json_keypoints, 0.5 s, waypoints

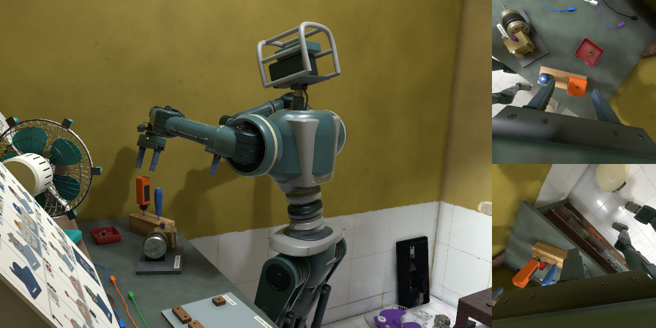R 465 -74 1073, 16 25 -95, -83 -50 -27, 0. L 600 162 1108, -2 34 -94, 100 3 -1, 70. Base. Camera -700 1182 1440, 61 -77 -19, -78 -62 3
{"right": {"points": [446.1, -103.5, 1187.7, 473.7, -68.6, 1075.8, 457.2, -78.5, 1070.4]}, "left": {"points": [601.5, 121.1, 1220.4, 644.3, 163.0, 1107.2, 554.7, 160.6, 1107.9]}, "base": [0.0, 0.0, 0.000]}

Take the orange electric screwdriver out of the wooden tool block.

{"right": {"points": [446.1, -103.4, 1187.7, 473.7, -68.7, 1075.8, 457.1, -78.4, 1070.4]}, "left": {"points": [611.3, 95.9, 1193.2, 654.8, 137.3, 1079.8, 564.3, 135.6, 1080.6]}, "base": [-0.1, 0.0, 0.000]}
